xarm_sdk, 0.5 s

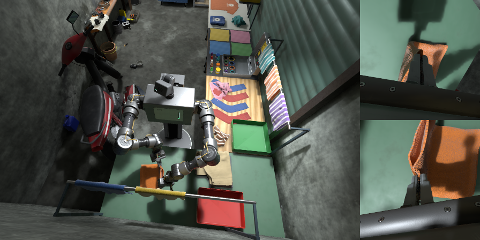R 448 -41 921, 48 16 -86, 48 -87 11, 4. L 608 -8 920, 24 -40 -88, 16 -88 44, 3. Base. Camera 769 122 2278, -48 -3 -88, -9 100 2
right.set_servo_cartesian([448.0, -41.0, 920.6, 172.8, -29.9, 32.5])
right.set_gripper_position(31)
left.set_servo_cartesian([607.8, -7.9, 920.4, 153.4, -8.5, 14.5])
left.set_gripper_position(21)
base.move(0.0, 0.0, 0.0)

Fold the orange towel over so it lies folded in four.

right.set_servo_cartesian([451.9, -58.4, 925.0, 176.8, -29.7, 27.0])
right.set_gripper_position(9)
left.set_servo_cartesian([611.9, -26.0, 925.2, 153.5, -8.6, 14.3])
left.set_gripper_position(0)
